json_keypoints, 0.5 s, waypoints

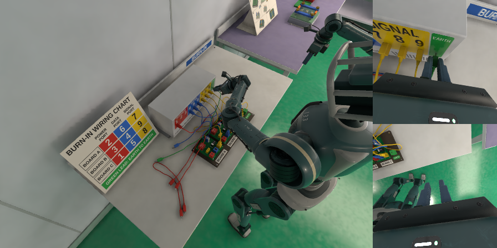R 377 -368 339, 9 2 -100, 28 -96 1, 22. L 644 -25 103, 69 22 -69, 30 -96 -2, 13. Base. Camera -2 655 1055, 46 -33 -82, -57 -82 1
{"right": {"points": [366.9, -370.0, 458.2, 371.4, -347.7, 338.5, 383.1, -388.0, 338.8]}, "left": {"points": [561.8, -51.6, 186.6, 648.9, -40.6, 103.2, 639.1, -9.0, 103.7]}, "base": [0.0, 0.0, 0.000]}

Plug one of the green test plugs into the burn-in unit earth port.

{"right": {"points": [366.7, -370.1, 458.2, 371.2, -347.8, 338.5, 382.9, -388.0, 338.8]}, "left": {"points": [566.1, -50.6, 186.0, 650.8, -33.3, 102.2, 644.9, -14.2, 102.6]}}
